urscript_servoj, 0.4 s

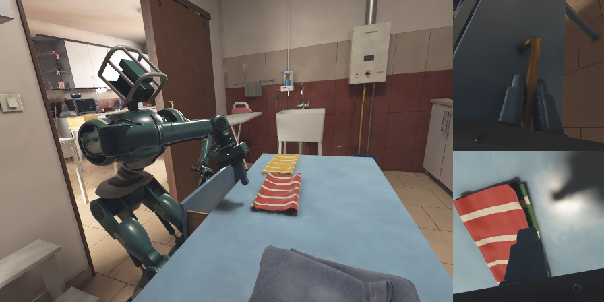R joints 100 30 -97 87 -102 76 -30, 593 -126 878, 42 0 -91, -91 0 -42, 0. L joints 34 75 -98 128 -100 -24 72, 295 132 697, 55 -79 -29, -47 -1 -88, 12. Torso joints 246. Base. Camera 837 -788 1172, -40 88 -25, 91 40 -8
servoj([1.7513, 0.5184, -1.6853, 1.5190, -1.7828, 1.3249, -0.5296]) # right
rq_move(255) # right
servoj([0.5876, 1.3098, -1.7119, 2.2381, -1.7398, -0.4158, 1.2627]) # left
rq_move(227) # left
set_torso([0.246])
set_base([0.000, 0.000, 0.0000])

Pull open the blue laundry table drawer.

servoj([1.7522, 0.5177, -1.6853, 1.5197, -1.7830, 1.3260, -0.5284]) # right
servoj([0.5261, 1.3465, -1.7507, 2.2796, -1.7798, -0.4651, 1.2231]) # left
rq_move(255) # left
